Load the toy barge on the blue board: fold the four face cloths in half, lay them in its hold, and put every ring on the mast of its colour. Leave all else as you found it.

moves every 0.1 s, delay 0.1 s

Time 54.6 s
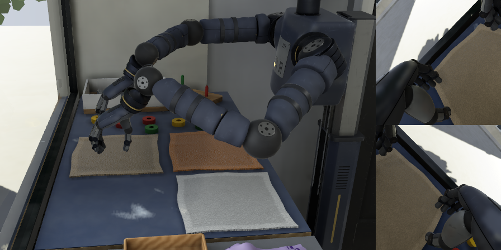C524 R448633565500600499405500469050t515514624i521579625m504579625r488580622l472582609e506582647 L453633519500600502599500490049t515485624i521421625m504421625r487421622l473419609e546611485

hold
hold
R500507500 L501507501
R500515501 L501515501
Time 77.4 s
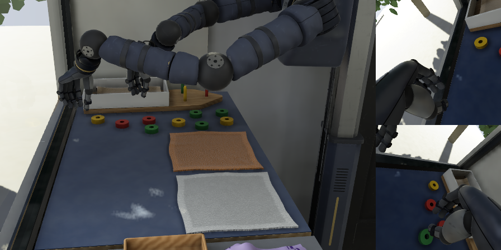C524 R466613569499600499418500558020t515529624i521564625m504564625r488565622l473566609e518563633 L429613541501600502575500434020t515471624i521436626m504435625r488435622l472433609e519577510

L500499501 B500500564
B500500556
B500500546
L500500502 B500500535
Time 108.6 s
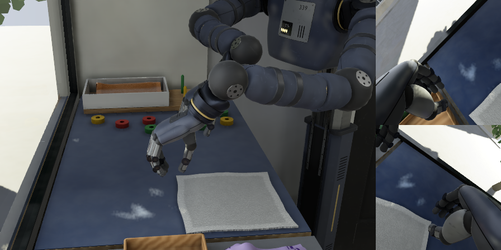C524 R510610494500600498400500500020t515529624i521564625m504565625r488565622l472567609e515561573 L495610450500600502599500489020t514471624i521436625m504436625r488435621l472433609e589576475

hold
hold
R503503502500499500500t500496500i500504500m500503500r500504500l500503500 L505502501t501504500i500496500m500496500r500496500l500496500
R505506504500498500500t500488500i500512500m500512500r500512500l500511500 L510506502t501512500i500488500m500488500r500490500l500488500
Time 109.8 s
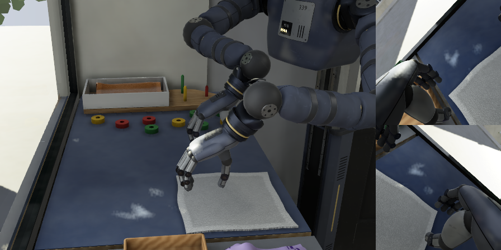C524 R519622500500600498401500484051t515514624i521580625m504580625r488580622l472583610e511569579 L514622454500600501599500489051t515486624i521420625m504420625r488420621l472418609e609586473

R512516508500493500500 L526517507
R512516507500493500500e497506505 L527517508
R512516507500494500500 L526516507
R511515506500494500500e500512505 L523515507
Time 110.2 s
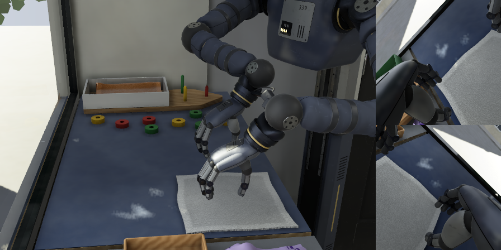C524 R524629503500600498403500475051t515514624i521580625m504580625r488580622l472583610e510573581 L525629456500600501599500489051t515486624i521420625m504420625r488420621l472418609e622589473

R509511505501495499500e502516506 L518511506
R505507504e502512504 L512507504500499500500
R502504502500499500500 L506504502
R501502501
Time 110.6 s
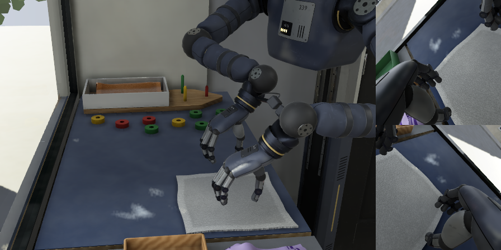C524 R527633505501600499405500469051t515514624i521580625m504580625r488580622l472583610e510578583 L532633458500600501599500490051t515486624i521420625m504420625r488420621l472418609e631590473

hold
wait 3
L501500500
hold
hold
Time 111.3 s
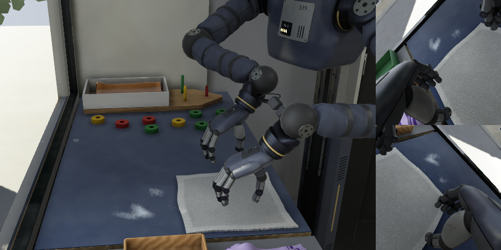C524 R527633505501600499405500469051t515514624i521580625m504580625r488580622l472583610e510578583 L532633458500600501599500490051t515486624i521420625m504420625r488420621l472418609e632590473

hold
R500507500 L500507501
R500515501e505513503 L500515501
R500520501e507520506 L500520502
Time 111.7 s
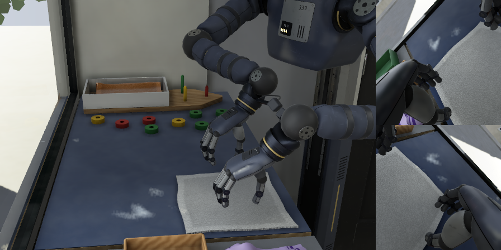C524 R527635505500600499405500469051t515514624i521580625m504580625r488580622l472583610e511578583 L532635458500600501599500490051t515486624i521420625m504420625r488420621l472418609e632590474

R500521501e506518506 L500521501
R500520502e505513504 L500520501
R500518502e506514505 L500518501
R500513501e506513505 L500512501
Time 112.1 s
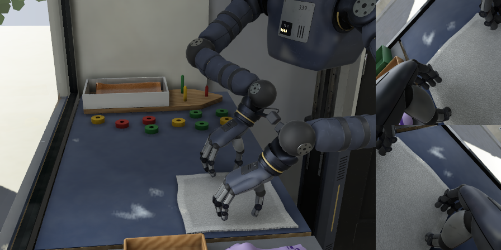C524 R527644505501600499405500469051t515514624i521580625m504580625r488580622l472583610e513586585 L532644459500600502600500490051t515486624i521420625m504420625r488420621l472418609e632593475

R500508500e505511504 L500508501
R500505500 L500505500
R500505500 L500505500
R500503500
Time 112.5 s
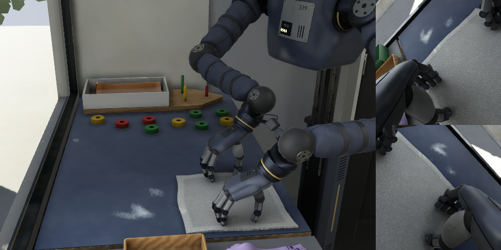C524 R527647505501600499405500469051t515514624i521580625m504580625r488580622l472583610e516590586 L532647459500600502600500490051t515486624i521420625m504420625r488420621l472418609e631595476

L500503500
L500503500m500500501
hold
Rt500505500i500496500m500496500r500495500l500497500 Lt500495500i500504500m500503500r500504500l500503500
Ri500495500m500495500 Li500505500m500505500r500505500l500504500
Rt500505500i500495500r500494499l500497500 Lt500495500i500505500r500505500l500504500
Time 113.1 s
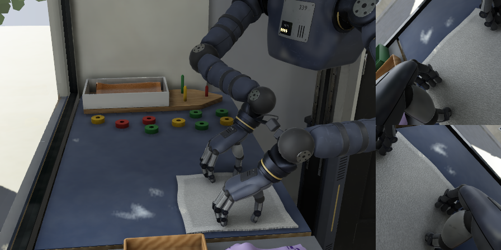C524 R527648505500600498405500469051t515514624i521579625m504580625r488578622l472582610e516590586 L532648459500600501600500490050t515486624i521421625m504421625r488421621l472419609e631595477

Rt500505500i500495500m500495500r500494499l500497500 Lt500495500i500505500m500505500r500505500l500504500
Ri500495500m500495500r500495500l500497500 Li500505500m500505500r500505500l500504500
Rt500504500i500495500r500496500l500496500 Lt500495500i500505500m500505500r500505500l500504500
Rt500505500i500494500m500495500r500495500 Li500505500m500505500r500505500l500504500
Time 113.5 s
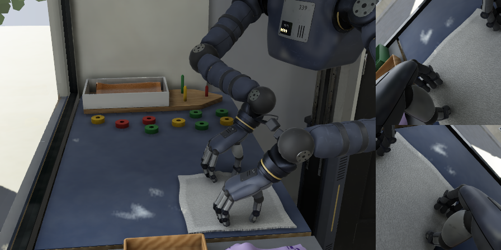C524 R527647505500600498405500469042t515517624i521574626m504575625r488571621l472578610e516590586 L532647459500600501600500490042t515483624i521426625m504426625r488428621l472424609e631595477

Ri500494500m500495500r500495500l500496500 Lt500495500i500505500m500505500r500505500l500504500
Rt500505500i500494500m500495500r500495500l500496500 Lt501494500i500506500m500505500r500505500l500505500
Rt500506500i499493500m500495500r500495500l500496500 Lt501494500i500506500m500505500r500505500l500505500
Rt500506500i499493499m500495500r500495500l500495500 Lt501493500i500507500m500506500r500505500l500505500
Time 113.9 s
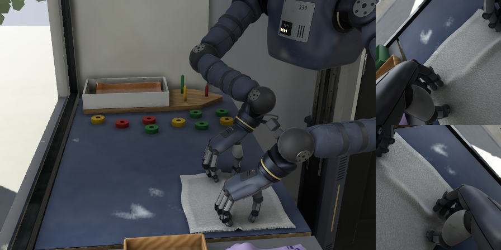C524 R527647505500600498405500469034t515520625i522569626m504570625r488565622l472573610e516590586 L532647459500600501600500490034t514480625i521431626m504430626r488434621l472430609e631595477

Rt500506500i500492499m500495500r500495500l500495500 Lt500493500i500507500m500506500r500505500l501506500
Rt500507499i500492499m500495500r500495500l500494500 Lt500493499i499508499m500506499r500505500l501506500
Rt500508500m500495500r500495500l500494500 Lt500492499i499509499m500506499r500505500l500506500
Ri500494500m500495500r500495500l500494500 Lt500493499i500508499m500506499r500505500l500506500
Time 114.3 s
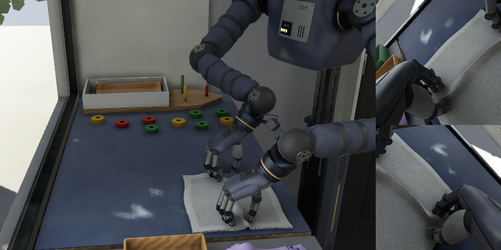C524 R527647505501600498405500469024t515524625i521562626m504564625r488558622l472566610e516590586 L532647459500600501599500490023t515475625i521437626m504436626r488440622l473437610e631595477

Rt500507500i500494500m500495500r500495500l500494500 Lt500494500i500507500m500505500r500505500l500506500
Rt500508499i500493499m500495499r500495500l501494500 Lt500494500i500507499m500505500r500505500l500506500
Rt500509499i499492499m500494500r500495500l501494500 Lt500494500i500508499m500505500r500505500l500506500
Rt500508499i499493499r500495500l500494500 Lt500492499i500509498m500505500r500505500l500506500
